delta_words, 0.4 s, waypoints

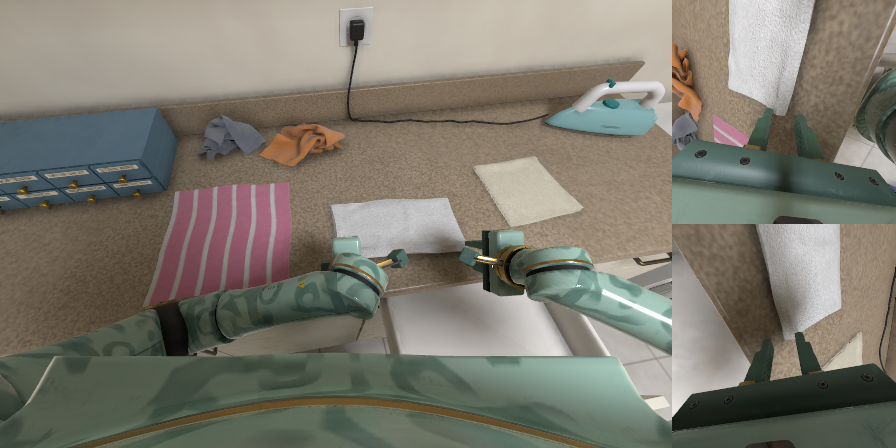R 292 519 249, -5 83 56, -5 -56 83, 31. L 16 517 233, -4 83 56, 6 56 -83, 31. Base. Head 0 58. Camera 1462, 0 85 53, 100 0 0

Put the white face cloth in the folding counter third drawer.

R left 2 up 8 near 2 tipnear 1 cw 1 open 3 L left 2 up 8 near 3 tipaway 0 open 3 B500500500
